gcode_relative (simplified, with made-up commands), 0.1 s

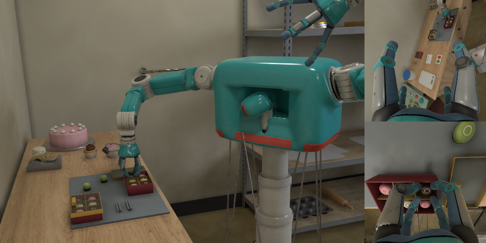R 328 -455 54, -1 0 -100, -99 -14 1, 29, tips 0 -20 123, 23 0 123, 0 22 123, -22 0 123. L 497 256 579, 21 -79 -58, -97 -26 1, 126, tips 0 73 123, 73 0 123, 0 -73 123, -73 0 123. Base. Camera 1335 607 601, -76 -60 -23, -61 79 -3

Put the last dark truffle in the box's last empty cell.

T1 G91 G1 X-0.1 Y-0.7 Z0.0 A0.0 B0.0 C0.0 S18.9
T1 M100 (thumb) 0.0 2.0 0.1
T1 M100 (index) 1.6 0.0 0.4
T1 M100 (middle) 0.0 0.9 0.2
T1 M100 (ring) -0.9 0.0 0.1
